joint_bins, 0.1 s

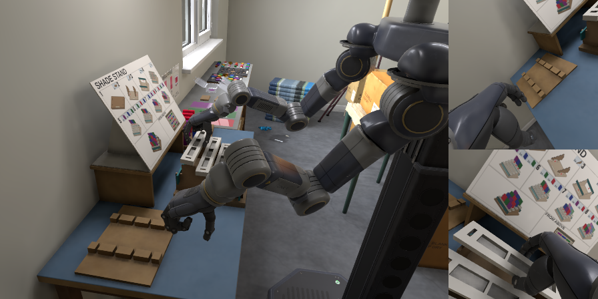R joints 30 39 -56 92 11 -74 34, 590 -134 160, 13 3 -99, 99 -2 13, 39, tips 15 18 125, 23 73 126, 6 73 125, -10 43 56, -19 36 58. L joints -6 36 44 100 3 -101 -48, 503 329 181, 0 0 -100, -98 21 0, 58, tips 15 -10 124, 24 -84 126, 7 -83 126, -10 -40 66, -21 -39 60. Torso joints 623. Base. Camera 391 799 644, 9 -88 -47, -99 -13 5

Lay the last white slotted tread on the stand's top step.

128 128 128 128 128 127 128 63 128 128 128 128 128 128 128 128 128 128 128 128 128 128 128 128 128 128 128 128 128 128 155 128 128 128 128 128 128 128 128 128 128 128 128 128 128 128 128 128 128 128
